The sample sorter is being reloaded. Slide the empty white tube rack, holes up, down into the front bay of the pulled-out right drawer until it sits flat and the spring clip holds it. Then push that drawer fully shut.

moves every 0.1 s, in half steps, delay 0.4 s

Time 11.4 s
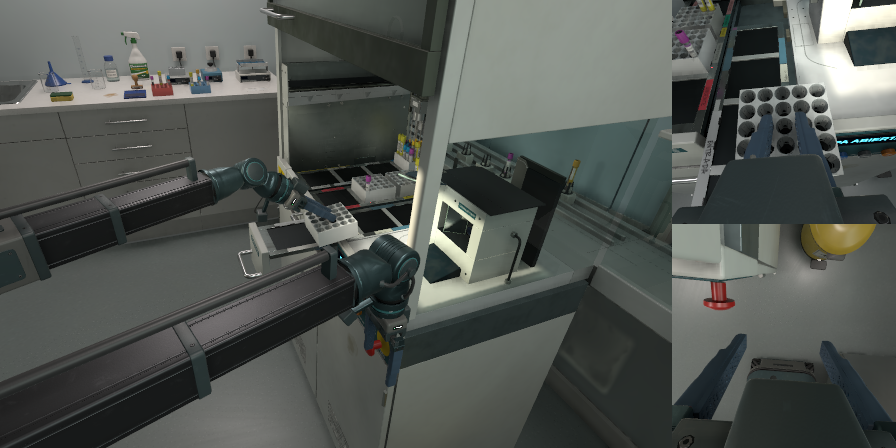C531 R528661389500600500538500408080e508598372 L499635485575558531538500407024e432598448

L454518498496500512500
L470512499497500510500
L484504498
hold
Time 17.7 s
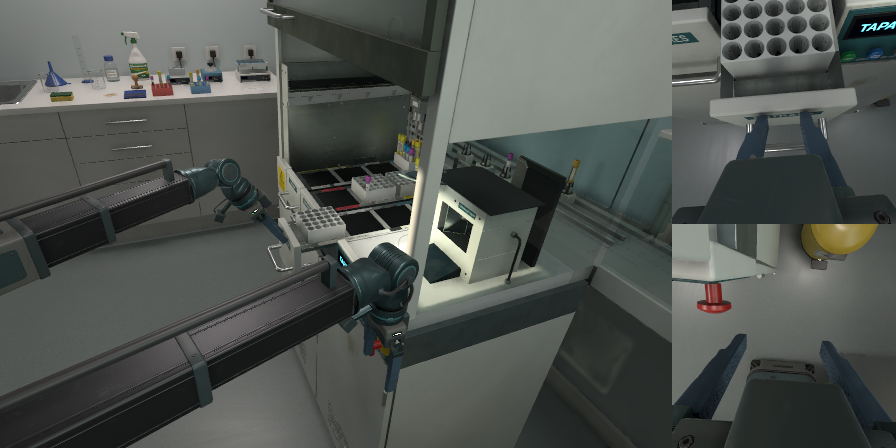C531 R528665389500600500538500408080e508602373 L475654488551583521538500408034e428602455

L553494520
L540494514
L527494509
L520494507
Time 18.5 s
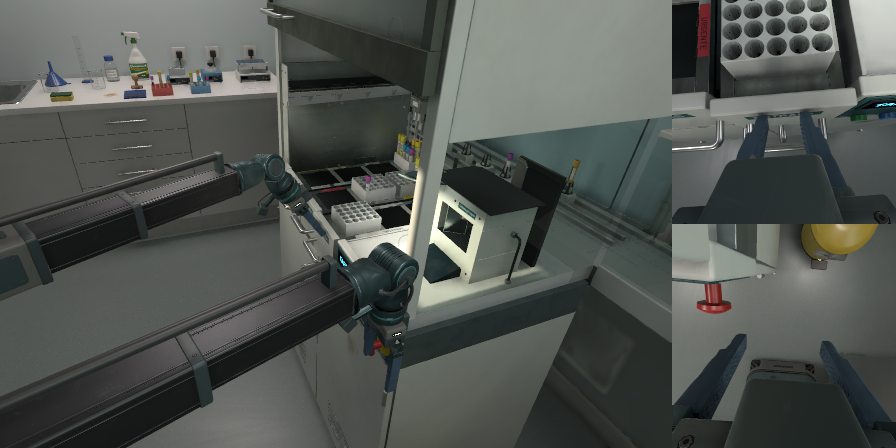C531 R528665389500600500538500408080e508602372 L497655497551583521538500408034e448602465

hold
hold
L495494498
L482494492501498497509
L464488484502500495500
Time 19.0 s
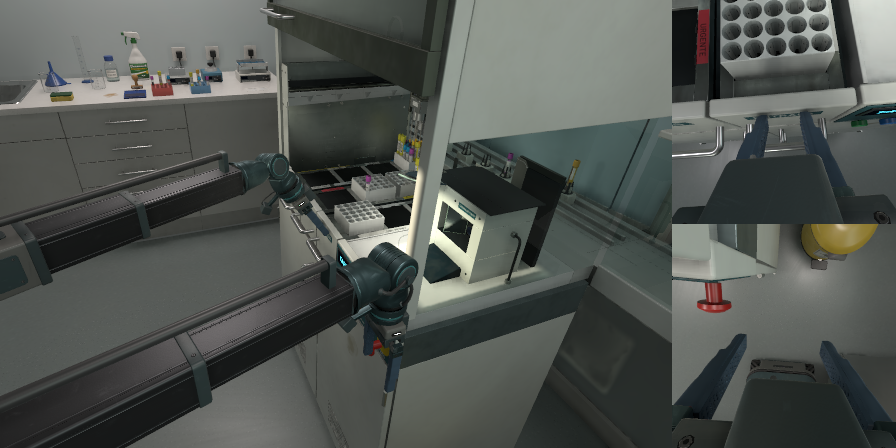C531 R528665389500600500538500408080e508602373 L498654497551583521538500407034e450602466

L451482478505500490529
L440474474507500484500
L438470473508500482540
L441470476508500482532
L454472481507500484522
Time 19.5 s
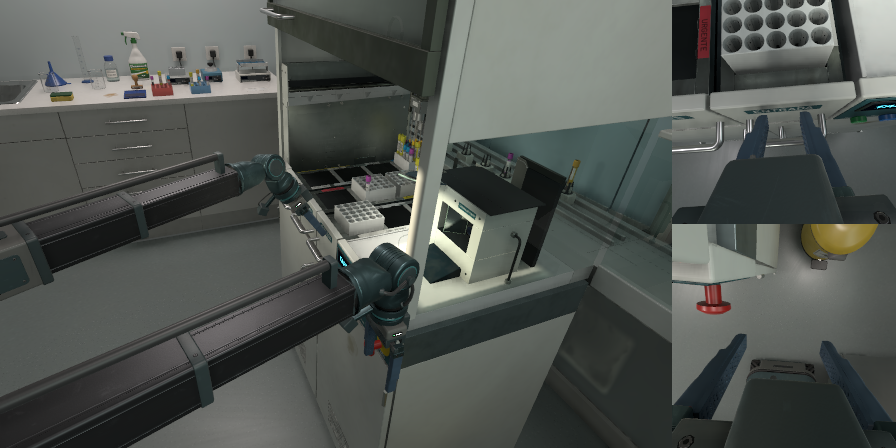C531 R528665389500600500538500408080e508602372 L494654495553582522538500407034e442602462

L467480487505500490500
L479486489502500493500
hold
L495494498
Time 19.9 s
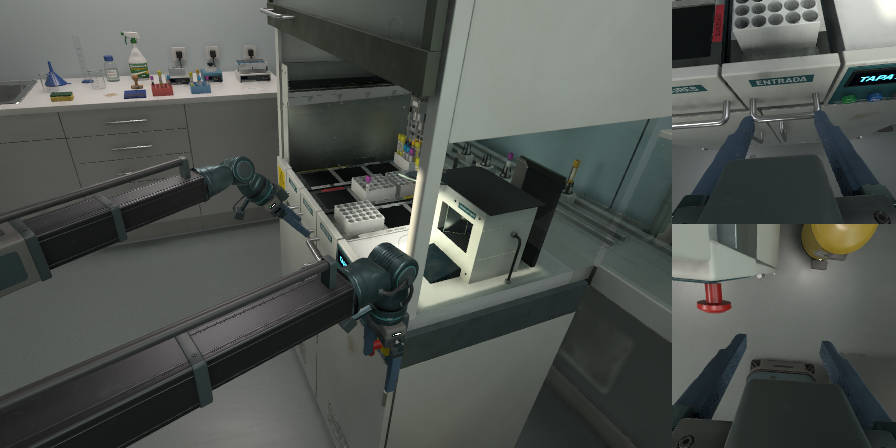C531 R528665389500600500538500408080e508602372 L482649490562574526538500407078e426602454

L499496498502500499500
hold
L499496498
hold
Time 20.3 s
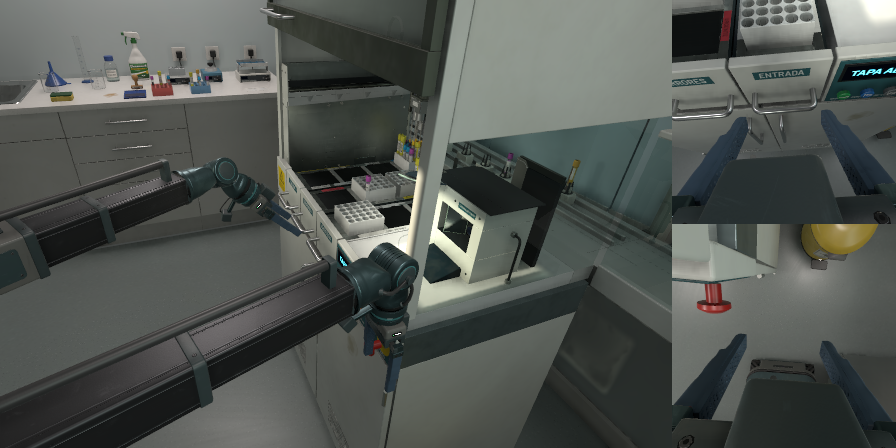C531 R528665389500600500538500408080e508602373 L479647489565571527538500408079e423602453

hold
hold
hold
hold
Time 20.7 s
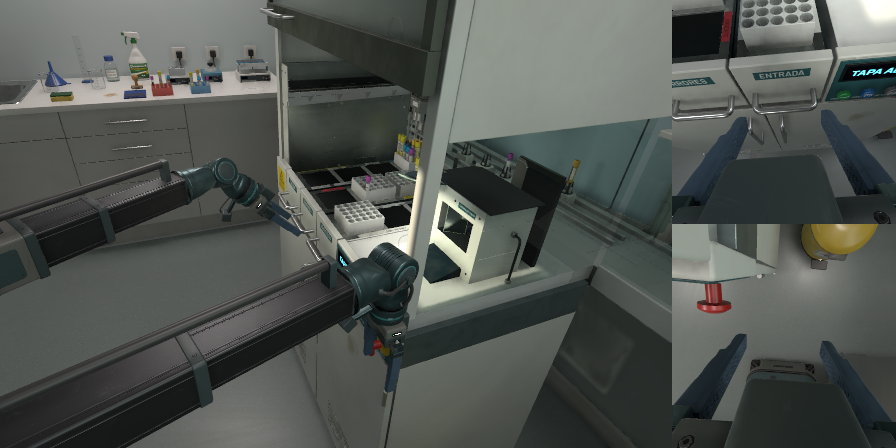C531 R528665389500600500538500408080e508602373 L479647489565571527538500408079e423602453

hold
hold
hold
hold
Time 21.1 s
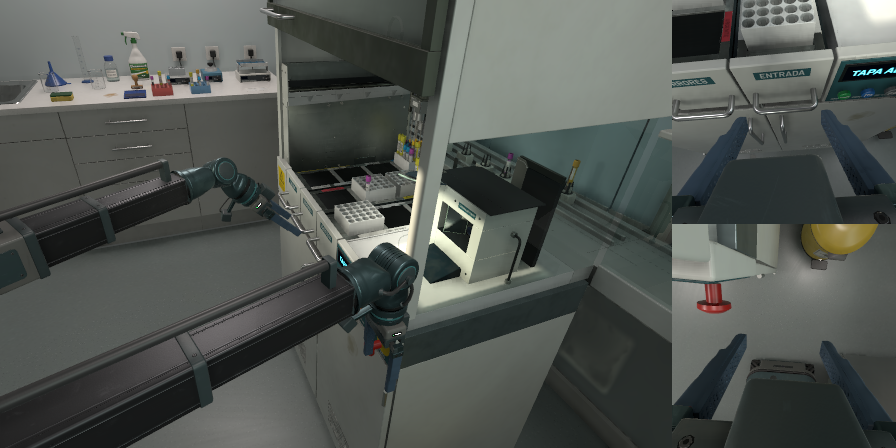C531 R528665389500600500538500408080e508602372 L479647489565571527538500408079e423602453

hold
hold
hold
hold
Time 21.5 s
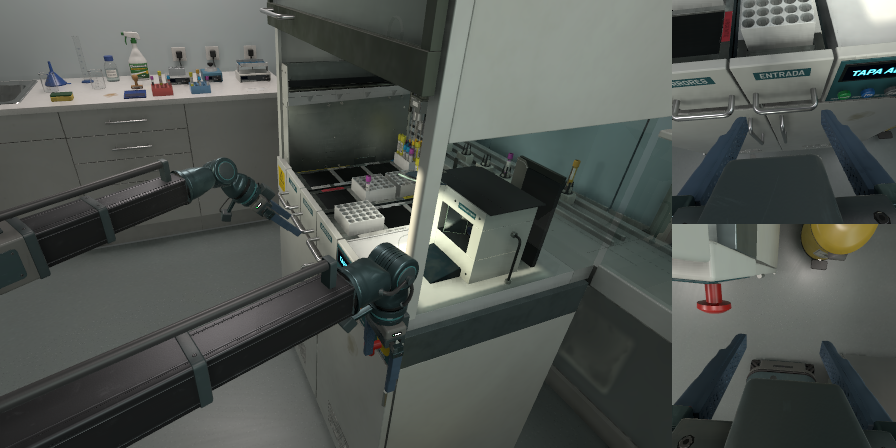C531 R528665389500600500538500408080e508602372 L479647489565571527538500408079e423602453

done
